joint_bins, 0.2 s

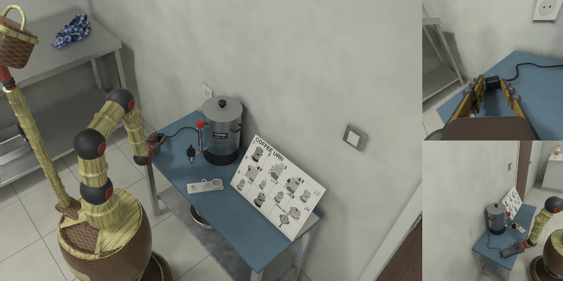R joints -13 10 63 103 -10 -62 1, 592 175 38, 84 36 -40, 39 -92 0, 41. Torso joints 103. Base. Camera -473 -905 1557, 57 39 -72, 57 -82 0

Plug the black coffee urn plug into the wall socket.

128 119 129 138 130 126 127 154 128 128 128 128
